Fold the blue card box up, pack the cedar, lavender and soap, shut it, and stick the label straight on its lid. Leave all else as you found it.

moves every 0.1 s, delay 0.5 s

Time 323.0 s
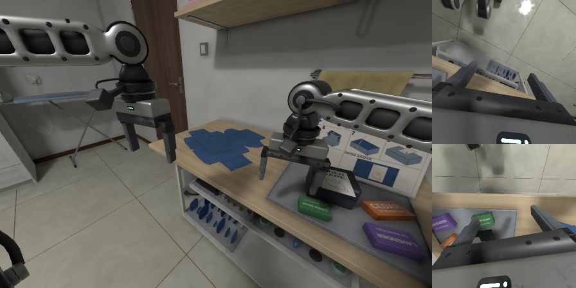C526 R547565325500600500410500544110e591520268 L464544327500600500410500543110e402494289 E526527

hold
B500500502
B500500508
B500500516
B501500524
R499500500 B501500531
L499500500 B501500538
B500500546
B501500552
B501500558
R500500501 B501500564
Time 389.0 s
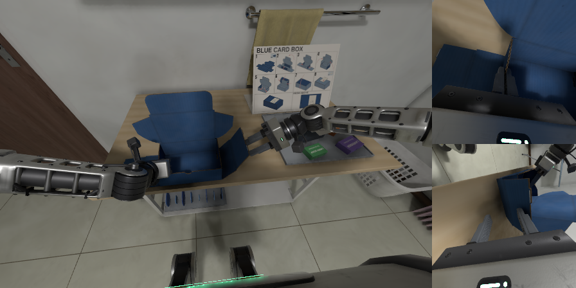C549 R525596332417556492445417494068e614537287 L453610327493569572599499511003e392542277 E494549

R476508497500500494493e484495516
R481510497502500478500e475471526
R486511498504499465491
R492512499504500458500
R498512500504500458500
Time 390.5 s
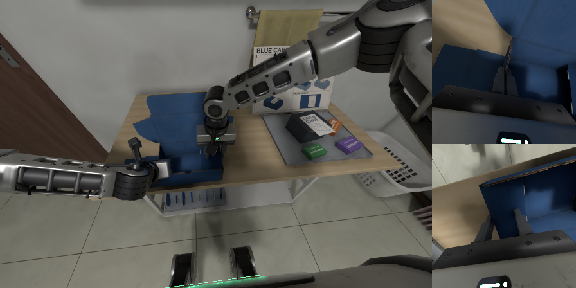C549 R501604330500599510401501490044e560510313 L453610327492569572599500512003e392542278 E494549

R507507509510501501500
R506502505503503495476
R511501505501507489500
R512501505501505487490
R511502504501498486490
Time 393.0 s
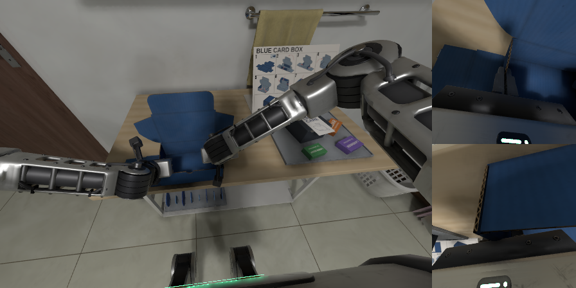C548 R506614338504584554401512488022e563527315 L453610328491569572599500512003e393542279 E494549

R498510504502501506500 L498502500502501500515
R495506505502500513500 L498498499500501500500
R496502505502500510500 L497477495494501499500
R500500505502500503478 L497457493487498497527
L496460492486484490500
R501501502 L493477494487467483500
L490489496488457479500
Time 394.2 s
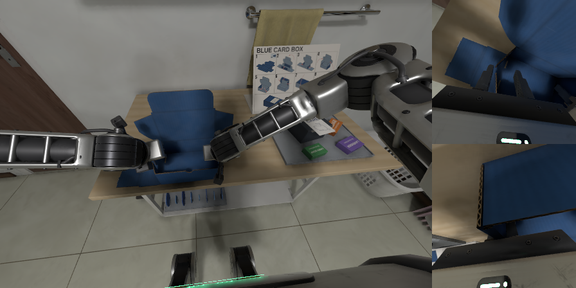C549 R504613338494584553401500488009e568527314 L450595324487585551589487544045e389532276 E494549

R501502501501500500500 L493527500492467485500
L501536501496480492500
L519527503498491497500
L535511504500498499505e521508524
L543502505e525503528
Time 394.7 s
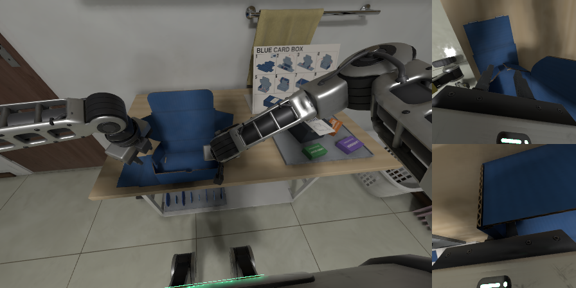C549 R504613338494584553401500488009e568528314 L443596322492597521517480597045e386535272 E494549

L541500505500500500540
L527500503500500499540
L511500501500500499512
hold
L501500499500501500500
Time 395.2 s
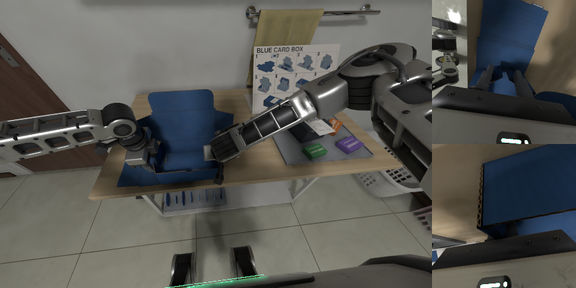C549 R504613338494584553401500488009e568528314 L452607323498599514489486598050e394541279 E494549

hold
L500498499500500500490
L498486499500500500490
L492471500500500500490
L479460499499498498460
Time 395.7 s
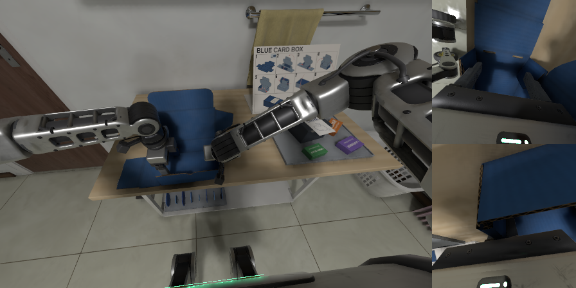C549 R505613338493584553401500487009e568527314 L461607325499599514488486598091e398542284 E494549

L466459497497494496460
L452472495493487492460
L446488494489479487465
L450500495485470481500
L461505497482463477500e482502468
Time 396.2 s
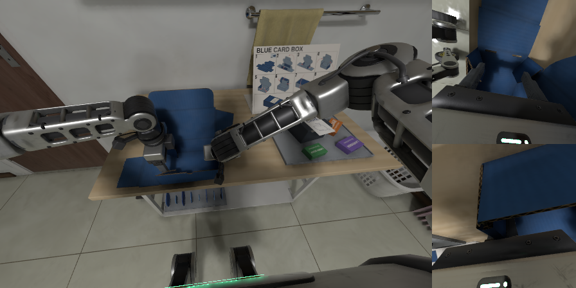C549 R505613338494584553401500488009e568528314 L460601324499599514489486598075e397539283 E494549

L466508497480460476500
L467510497480460476500
L467511497480460475500
L467510498480460475500
L468510498480460475500
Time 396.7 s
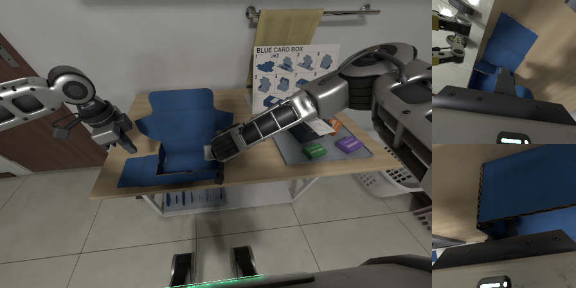C549 R505613338494584553401500488009e568528314 L434589322521598499452511587000e380535262 E494549

L470509498482463477500
L480506499489477486500
L493502500496491495500
hold
hold
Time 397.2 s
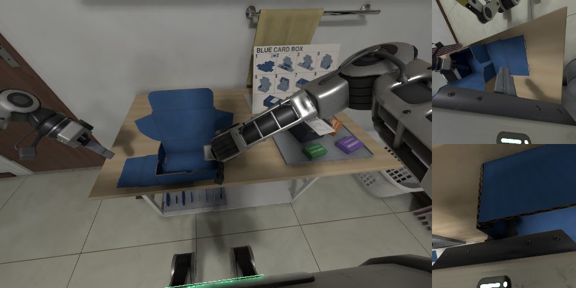C549 R505613338494584553401500488009e568527314 L418594320561579496425559530000e376538252 E494549

R501502501501500505500 L502512503500501499500
R501502501500501510500 L504523506501501497500
R501502501500501512500 L507528505e506512513
R501501500500500511500 L510525503500500499500e505508509
R501502500500500508500 L519517502e503505506
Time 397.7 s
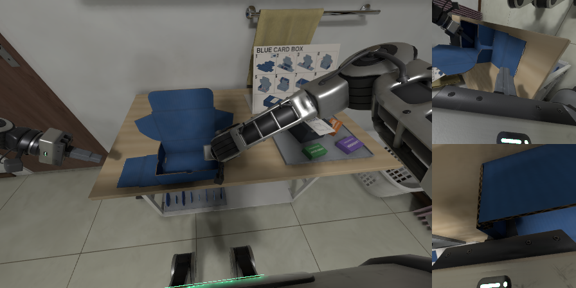C549 R505613338494584553401500488009e568527314 L410596320576564509437577492000e375540246 E494549

R500502500501500502500 L527508503
R499502500502500496500 L527497503
R498502500502499491500e481496505 L521489502500500500530
R498502500502500489500 L517482502500500499500
R498502500502500490500 L518478502500500497539
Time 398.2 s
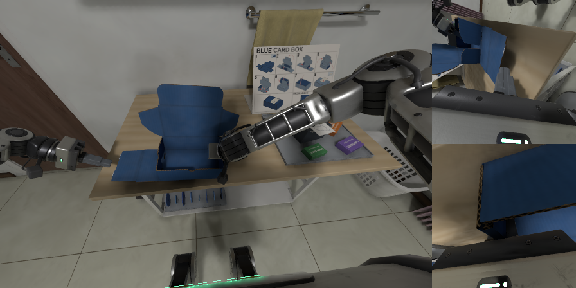C549 R505613339481583552402484489009e578530312 L413608322578561509439579493000e378545251 E494549

R498502500502499494500 L523477503501500494500
L528479504501500493514
R500502500501500499500 L533484504501500494500
L536488504500500495500
L536494503500500497500e504501511
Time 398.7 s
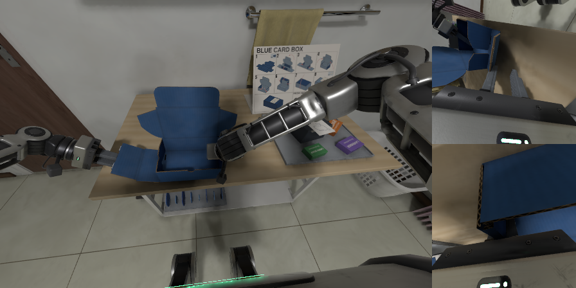C549 R505613339490584553401495489009e571528314 L424604323579561509439579493030e377544251 E494549

L534498503500500498500
L530502503501500498500
L526506503500500500493
L521509502498501513500
L517511501496501528493
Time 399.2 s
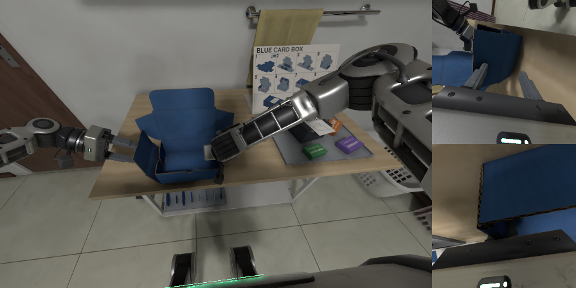C549 R505613339493584554401500488009e568528314 L442594325585553509448585494069e378544253 E494549

L511512500496501539500
L505512500496500543500e519468541
L502510501496499540500
L500508502496499535497
L498509501497500530500
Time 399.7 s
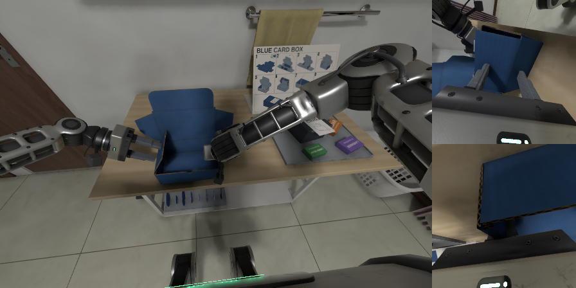C549 R505613339494584553401500488009e568528314 L455596326582557509443582494061e381545258 E494549

L498510501499500527493
L496511502508499520500
L496511504518499512495
L493513507524499508500
L491516511526499506511
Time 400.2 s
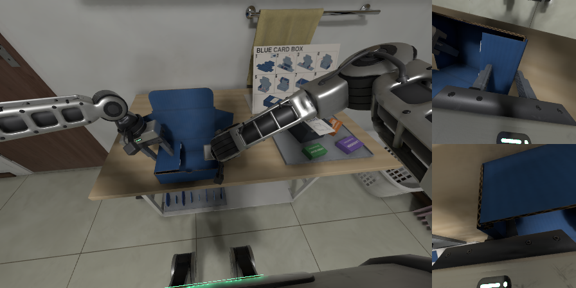C549 R505613339494584553401500489009e568528314 L458601326521598502403521489051e394530282 E494549

L489517514527500503500e493512493
L488516514525501501486
L490510510515500501500
L491505506505498503488
L490502504500494508500
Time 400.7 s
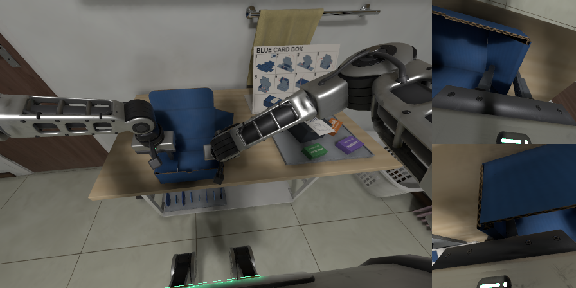C549 R505613339494584553401500489009e568528314 L456607329493596528401496488040e398530285 E494549

L487501502499492513490
L487502502498498515490
L490503501497505514490
L493503501498504509491
L494504501499500504500
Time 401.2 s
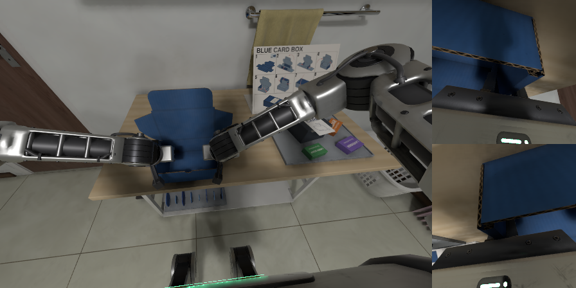C549 R504613339494584553401500489009e567528314 L453611333492584554401498488027e396535283 E494549

L494505501499498502500
L495506501499498501500
L496510501499498501490
L496514501499498502500
L495519501499498504495
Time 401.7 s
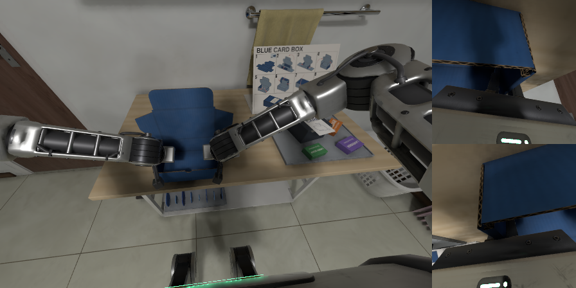C549 R504613339494584554401500489009e568528314 L451611334482582554402485490016e399534286 E494549

L494522501e511507509
L494523500e514508511
L494519500e512509509
hold
L494517499497497507510
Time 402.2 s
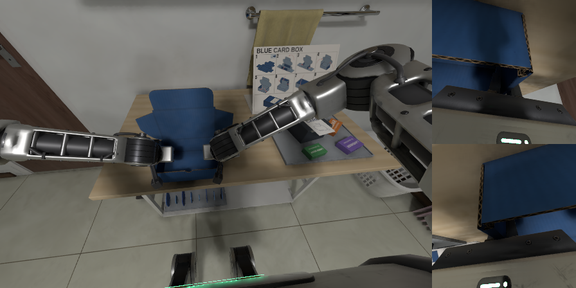C548 R504613339494584554401500490009e568528315 L452611334488583555401492491012e396535284 E494549

L494518499
hold
hold
hold
L498513502502499502500
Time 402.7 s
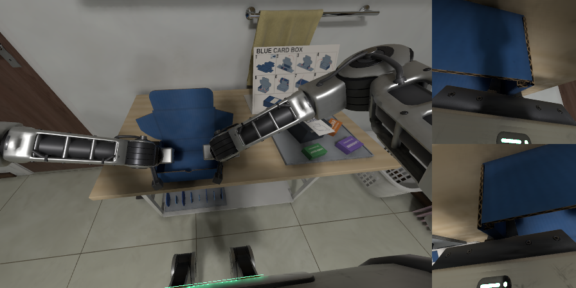C548 R504614339494584554401500490009e568528315 L451614334488583555401491491022e397536285 E494549

hold
hold
L501500505503500494500
L504487506504501487500
L503471498504501490500
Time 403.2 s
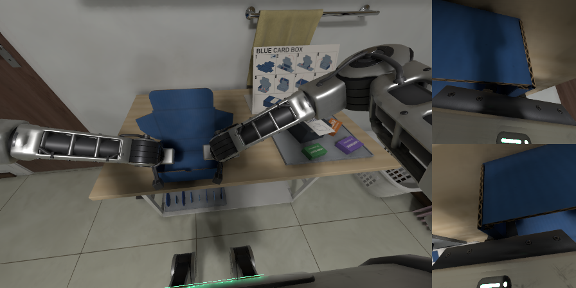C548 R504613339495584554401500490009e568528315 L451614334484584552401488490022e398535286 E494549

L503460484501501497500e487479488
Re501501501 L503453476494500499500e491470491
R502502501 L499452473487502499511
R508502508 L483460473490512499500
R515502517 L468470474496523498500
R518502520501499500500 L464476479500529497500
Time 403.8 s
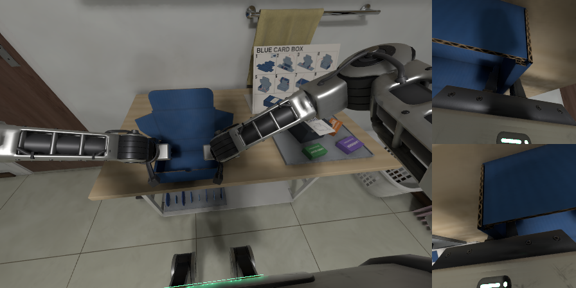C549 R504613339494584554401500489009e568528314 L452606332496584554400501492022e392530279 E494549

R518502520 L468478487501531496500
R518502520 L481480505502533496500
R518502522501499500500e517504496 L495483526503536495500
R519502523e518506496 L506486542502538496500
R519502522e515503496 L512488549502538496500
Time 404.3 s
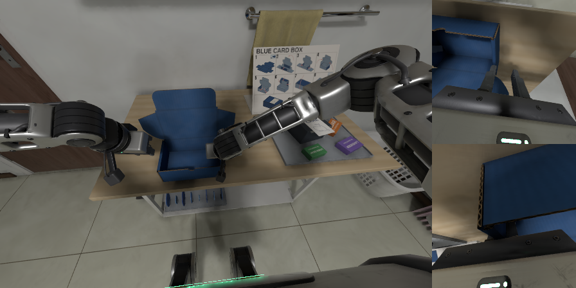C549 R508614343494584554401500489009e573528313 L444586319508590543401503514033e377522255 E494549

R514501516 L516488550503537496500
L516488550503535496500
L514489546503532496500
L512491540503528496500e538504549
L510493534503524497500e540503543
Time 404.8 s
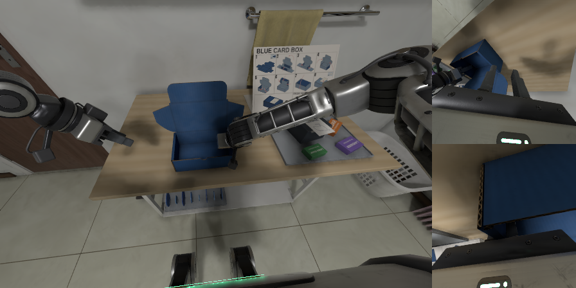C549 R517613353493584554401500487009e580527311 L439576329540587530429508570033e378521256 E494549

L506495522502515499500
hold
hold
hold
hold
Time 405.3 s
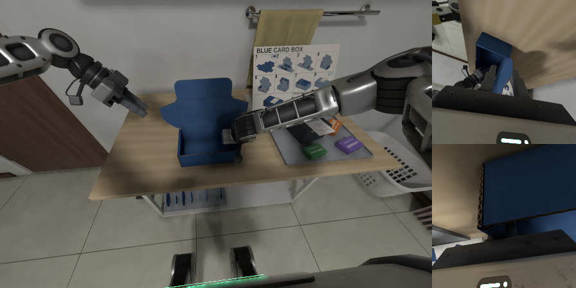C549 R520613356493584554401500487009e581527311 L446571351556582506477508597033e392522279 E494549

hold
hold
L499501501
hold
hold
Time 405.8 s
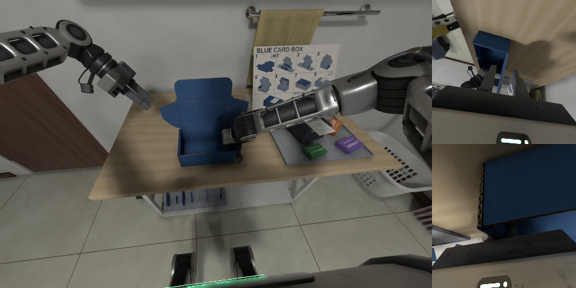C549 R520613356493584554401500488009e581527311 L447569356557582500490507599033e399523286 E494549

hold
B504500500
B515500500
B530500500
B540500500
B540500500
B530500500
hold
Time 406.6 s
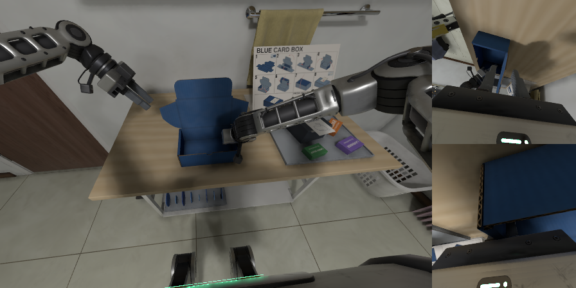C549 R520613356493584554401500487009e581527311 L447569357557582500490507599033e399523286 E494549

hold
hold
R500502500
hold
hold
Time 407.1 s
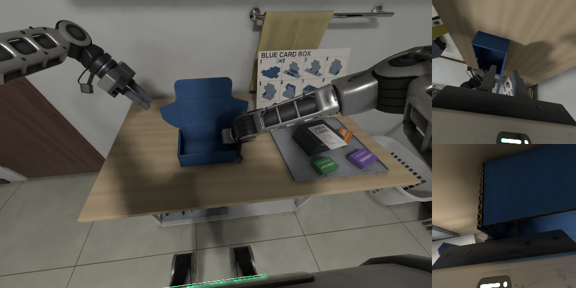C549 R520613356493584554401500487009e582527310 L447570356557582500490507599033e399523286 E494549

R500500500500500500513
hold
hold
R500487496501501500500
R502468489500502500540
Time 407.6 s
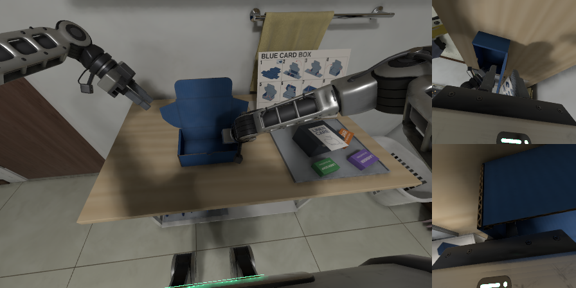C549 R520613356493584554401500487009e581527311 L447570357557582500490507599033e399523286 E494549

R506452483494502499540e516464491
R512445478483501498528
R529455482475501497500
R551474491472500497500
R566490499479504499500
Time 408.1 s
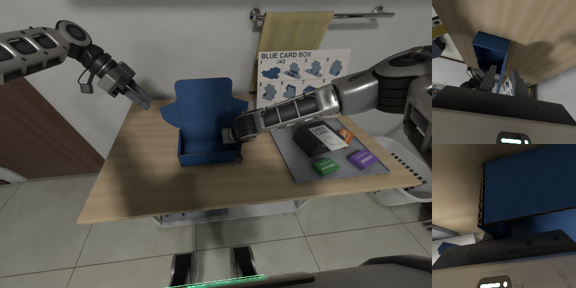C549 R520610355494584554401500488037e583524310 L447570357557582500490507599033e399523286 E494549

R570496503491512500500e540504473
R571498505500517499500e538503470
R571499507503518499500e534504469
R571501507503517499500e531510469
R570500507502517499500e528516470
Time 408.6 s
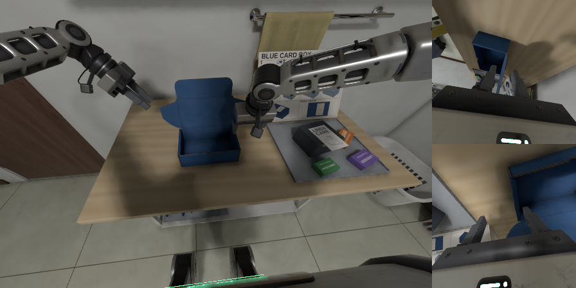C549 R536589348499597522400501490080e599512300 L447569357558582500490507599033e399523286 E494549

R570500507502517498500e523514472
R571500507503517498500e517509476
R570500507503517499500
R570499507503517499500
R571500507502517498500
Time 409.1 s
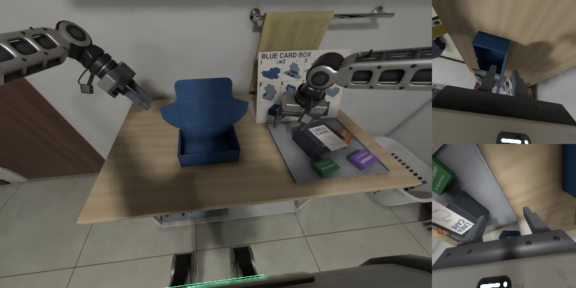C549 R574588351505598521402501520080e617516284 L447570357558582500490507599033e399523286 E494549

R570500507502517498500
R567500507503516499500e500500501
R562500506503515499500e498500505
R543498505502510498500
R518500502501505499500
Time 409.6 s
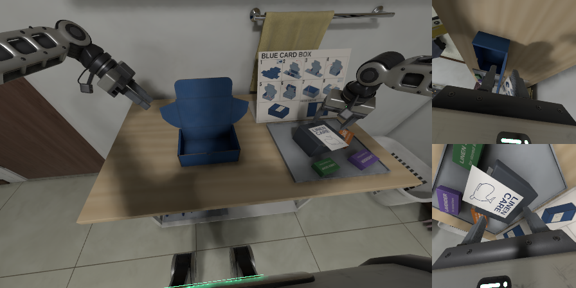C549 R612588354514596523413501550080e624521274 L447569357557582500490507599033e399523286 E494549

R503499502
hold
hold
R496511503
R492527508
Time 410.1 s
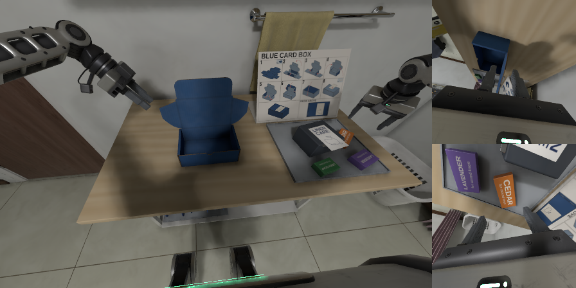C549 R641588357521595522428500569080e623522275 L447569357557582500490507599033e399523286 E494549

R493540509
R496545505
R499542501
R500534500
R500522500
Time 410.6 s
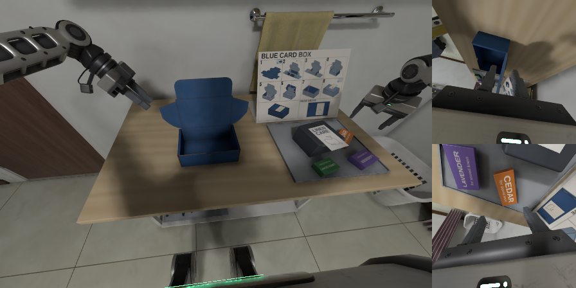C549 R641591358521595522428500570080e622523277 L447569357557582500490507599033e399523286 E494549

R499510500500500500497
hold
R500499500500500500497
R500499500500500500497
R500500500500500500497
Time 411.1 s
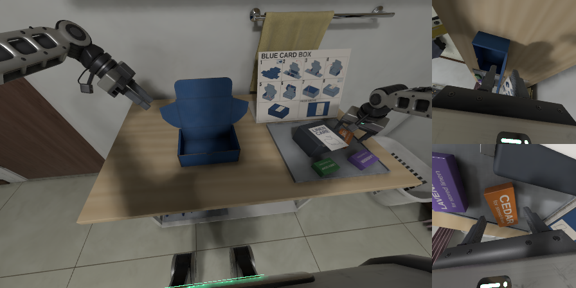C549 R639610360521595522428500570080e619529283 L447569357557582500490507599033e399523286 E494549

R501500499500500500497
R501500499500500500497
R500500500500500500497
R500500501500500500497
R500500500500500500497
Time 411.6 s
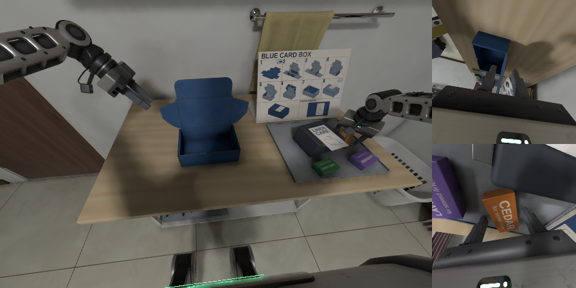C549 R639613360521595522428500570074e618530283 L447569357557582500490507599033e399523286 E494549

R500500500500500500497
R500500500500500500497
R500500500500500500497
R500500500500500500497
R500500500500500500497
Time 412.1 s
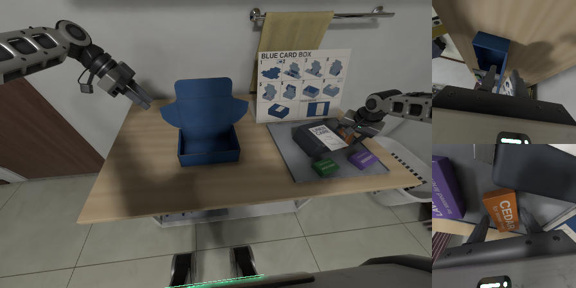C549 R639613360521595522428500570066e618530283 L447570357557582500490507599033e399523286 E494549

R500500500500500500497
R500500500500500500497
R500500500500500500497
R500500500500500500497
R500500500500500500497
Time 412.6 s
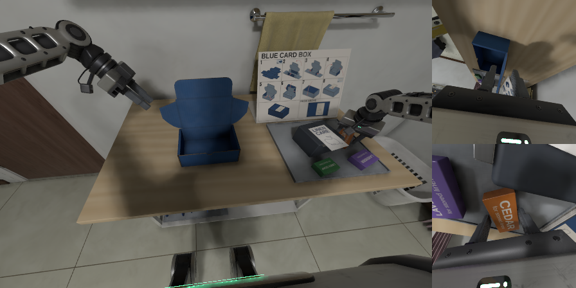C549 R639613360521595522428500570057e618530283 L447569357557582500490507599033e399523286 E494549

R500500499500500500497
R500500499500500500497
hold
R500500500500500500497
hold
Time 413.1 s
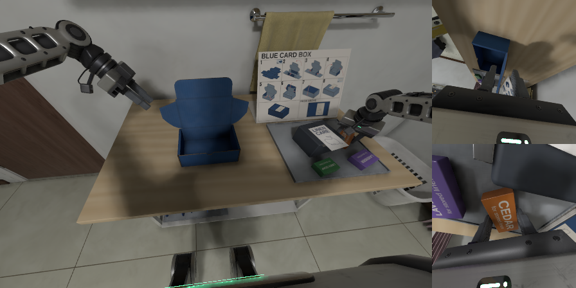C549 R639613360521595522428500570050e618530283 L447569357557582500490507599033e399523286 E494549

R500481501500499500497
R500452501500496500500
R496431500500494500500
R491429499500493500500
R472448497500490500500
R448476494500485500500e505491490
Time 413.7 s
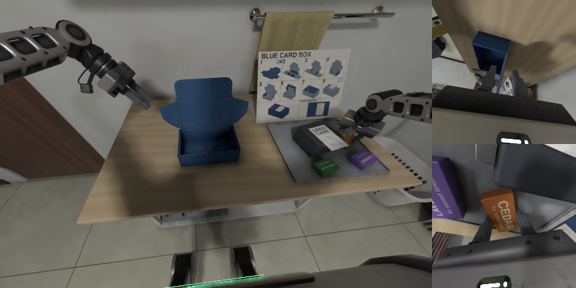C549 R639610360521595522428500569049e619529282 L447570357557582500490507599033e399523286 E494549

R431496492499483500500
R426504491499483500500
R426507491500483500500
R426507491500483500500
R425506491500483501500e488493520
